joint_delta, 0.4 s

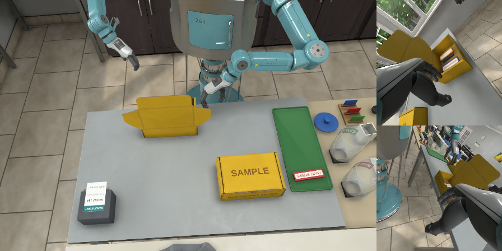R joints 110 108 -119 128 107 -54 -48, 289 -348 924, -8 5 -100, 50 87 0, 69, tips 15 5 125, 21 89 125, 4 89 125. L joints 67 42 -75 122 50 -61 17, 435 69 914, 12 4 -99, -50 86 -2, 52, tips 16 -13 125, 21 -80 125, 4 -80 126. Torso joints 306. Base. Camera 1199 184 1950, -51 -16 -84, -22 98 -5

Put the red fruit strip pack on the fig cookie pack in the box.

R500501502501499498502501t500500500i500500500m500500500 L492653566563511472609501t500500500i500500500m500500500 B500500500
